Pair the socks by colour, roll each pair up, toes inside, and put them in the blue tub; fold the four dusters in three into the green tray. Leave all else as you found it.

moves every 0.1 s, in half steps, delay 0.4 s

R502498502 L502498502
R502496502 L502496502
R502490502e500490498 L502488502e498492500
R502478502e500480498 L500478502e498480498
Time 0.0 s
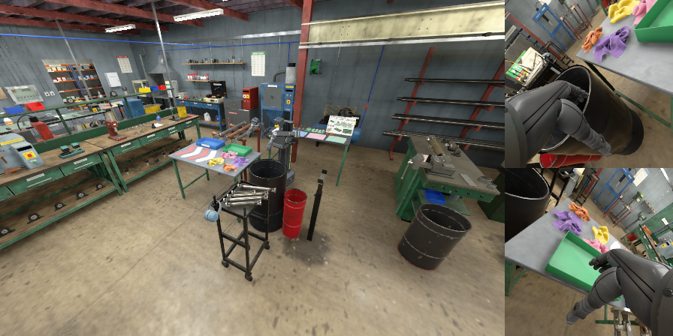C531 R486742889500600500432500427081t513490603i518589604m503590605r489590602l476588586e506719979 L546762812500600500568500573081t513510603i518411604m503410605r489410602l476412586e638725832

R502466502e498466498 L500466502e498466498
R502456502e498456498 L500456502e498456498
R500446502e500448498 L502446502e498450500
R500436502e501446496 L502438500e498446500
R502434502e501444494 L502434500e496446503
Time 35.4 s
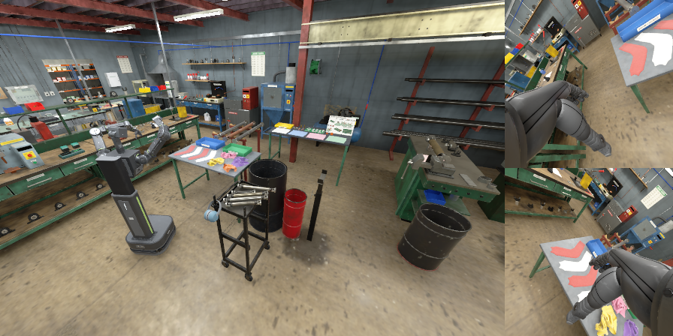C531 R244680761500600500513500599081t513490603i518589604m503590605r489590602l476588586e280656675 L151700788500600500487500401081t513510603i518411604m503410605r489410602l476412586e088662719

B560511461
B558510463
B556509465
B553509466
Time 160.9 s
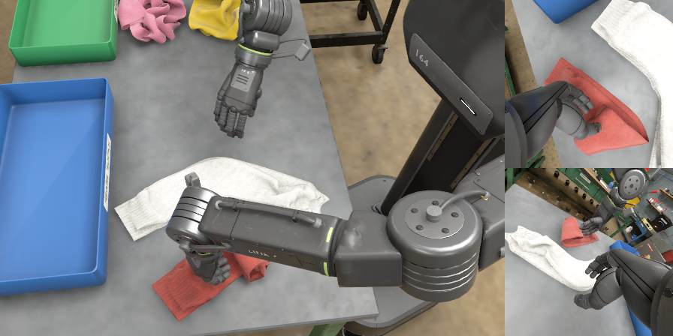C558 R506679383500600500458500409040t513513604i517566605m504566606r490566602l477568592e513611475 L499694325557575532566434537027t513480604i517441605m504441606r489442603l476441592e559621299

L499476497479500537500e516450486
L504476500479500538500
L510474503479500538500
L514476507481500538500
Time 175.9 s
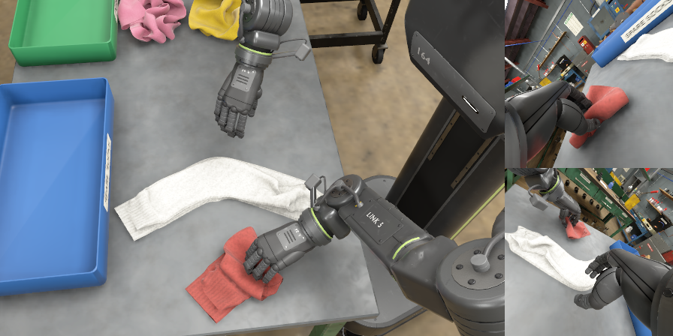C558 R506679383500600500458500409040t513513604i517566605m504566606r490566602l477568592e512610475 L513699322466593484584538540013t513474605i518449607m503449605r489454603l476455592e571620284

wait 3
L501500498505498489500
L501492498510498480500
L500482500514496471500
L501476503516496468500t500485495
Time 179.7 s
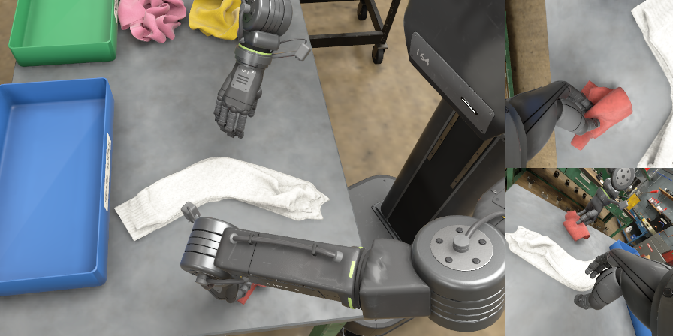C558 R506679383500600500458500409040t513513604i517566605m504566606r490566602l477568592e513610475 L504694319551567554546426550009t513474605i518452606m503452604r489456602l477457592e564621292

Lt501485496
Lt501487496i499507497m501501499r500500499l499498500
L502498501502500501500t500495498i500498499m500495500r500493500l498492501
L503496499t500504499i500490499m500489500r500489500l499484500
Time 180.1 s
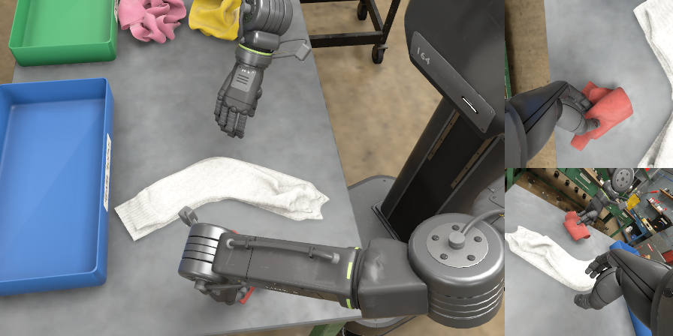C558 R506679383500600500458500409040t513513604i517566605m504566606r490566602l477568592e512610475 L504695319551567555545426549009t513474605i518453606m503453605r489456602l477457592e563622292

L501494498498500504500t500507499i500489499m500489500r500487500l500487500
L498492495495500506500t500507500i499490499m500492500r500490500l501492499
L496492494491500509500t500505500i500495500l501494499
L496490491487500512500t500501500m500499500
L494488490483500516500l501497500
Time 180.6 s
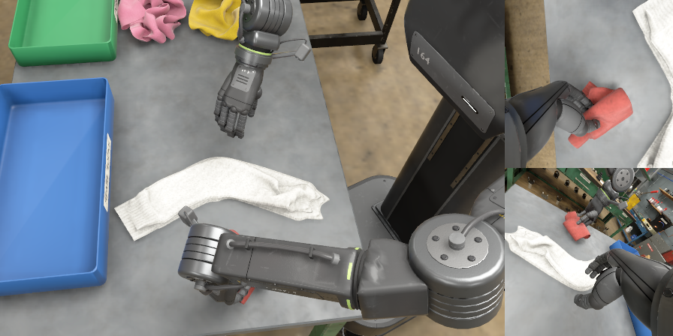C558 R506679383500600500458500409040t513513604i517566605m504566606r490566602l477568592e512610475 L504694319550567555545425549018t513476604i518447605m503445605r489448602l475446592e564622292

L494486490479500521500
L494484490474500525500
L494482490471500526500i500501500
L496478491471500526500e505454498
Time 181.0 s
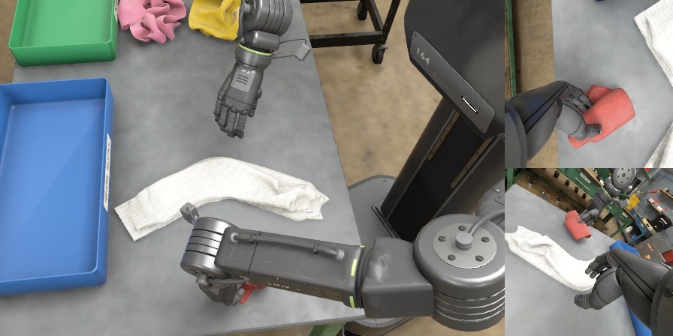C558 R506679383500600500458500409040t513513604i517566605m504566606r490566602l477568592e512610475 L503693318547572551549431553030t513482604i518440605m503440605r489440602l476439591e564619291

L498476495471500528500
L503476499468500529500
L507474504468500529500
L510474507468500529500e504472502
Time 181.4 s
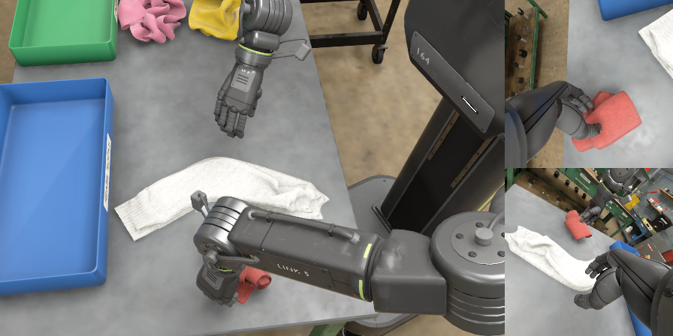C558 R506679383500600500458500409040t513513604i517566605m504566606r490566602l477568592e512610475 L501691315534587537559450564029t513482604i518441605m503440605r489440602l477438592e566612289

L509478509475500523500e506486496
L506486505486500515500e504498496
hold
hold
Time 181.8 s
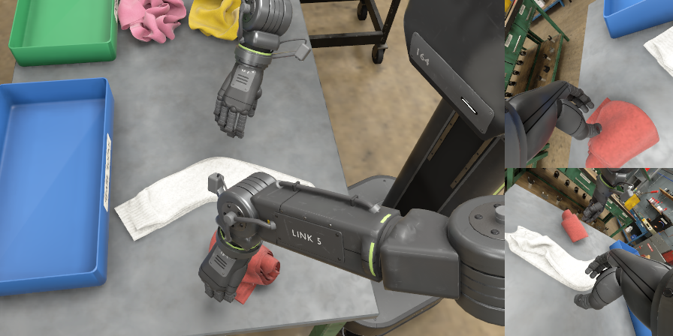C558 R506679383500600500458500409040t513513604i517566605m504566606r490566602l477568592e513611475 L501687315518597519565474571028t513481604i518441605m503440605r489440602l477438592e567603289

hold
hold
hold
L513496509495506506500t500503500i500496500m500497500r500497500l500497500
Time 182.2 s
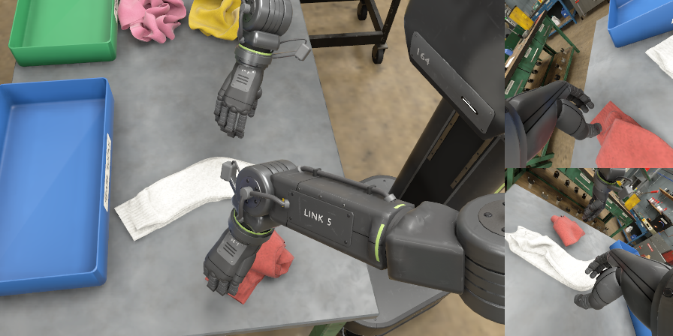C558 R506679383500600500458500409040t513513604i517566605m504566606r490566602l477568592e512611475 L501686316511599513567483572028t513481604i518441605m503440605r489440602l477438592e568603289

L524494519489510513500t500504500m500496500r500496500l500496500
L535494529482516518500
L541494534480518521500
L546496538477520524500e495484511
L550500543479522525500e491490513
L557506551481524524500e487496516
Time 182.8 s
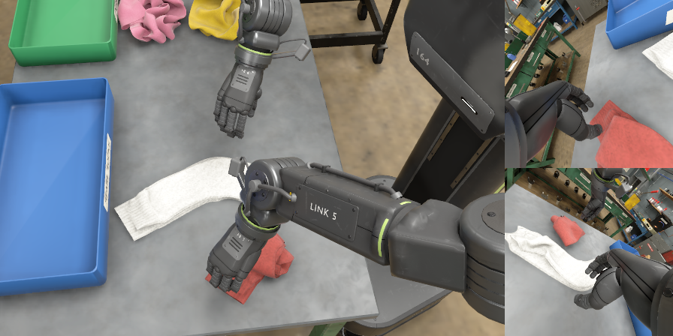C558 R506679383500600500458500409040t513513604i517566605m504566606r490566602l477568592e512611475 L503685317508599509570488570034t513484604i518437605m503437605r489437602l477435592e568602288

L564514555485526521500
L565526553487524521500
L558534545488524519500
L541544529490518515500e471536526
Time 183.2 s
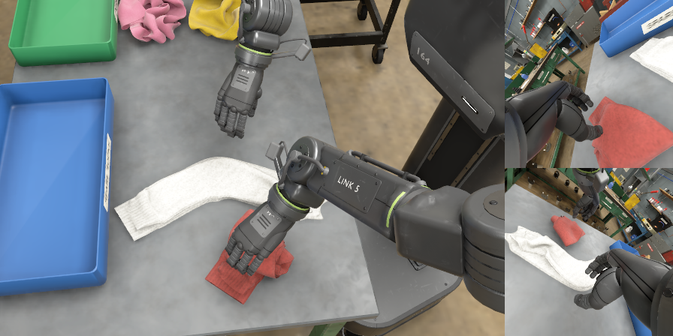C558 R506679383500600500458500409040t513513604i517566605m504566606r490566602l477568592e512610475 L511685325492599494579510560036t513485604i518437605m503436605r489436602l477434592e568599290

L521546515491512513500e466524541
L504550504495506511500e465518547
L496548498496502509500e469520545
L497532496e480512526
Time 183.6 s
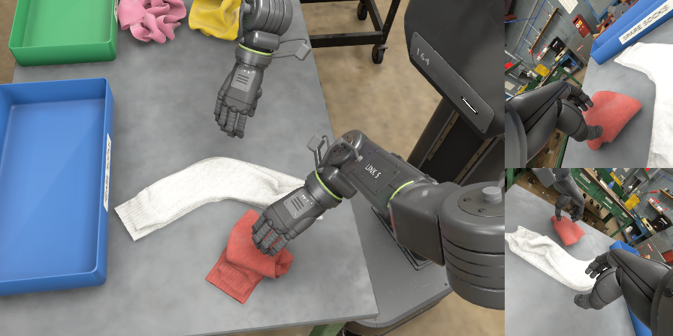C558 R506679383500600500458500409040t513513604i517566605m504566606r490566602l477568592e513611475 L520689332480597489585523548036t513485604i518437605m503436605r489436602l477434592e565603292

L499516497498500504500e489510517
hold
hold
Li500499500
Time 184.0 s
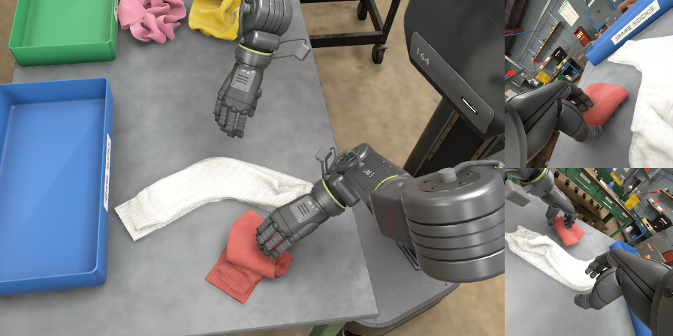C558 R506679383500600500458500409040t513513604i517566605m504566606r490566602l477568592e512611475 L520698333473595486585530544036t513485604i518437605m503436605r489436602l477434592e560607299

Lm500500501
L501500498t500495500i500504500m500504500r500506500l500505500
L500500496e504506491
L500502496m500505500r500506500l500505500e506512487
L500504496t500496500i500504500m500504500r500506500l500505500e505512489
Li500504500m500504500r500506500l500505500e504510493
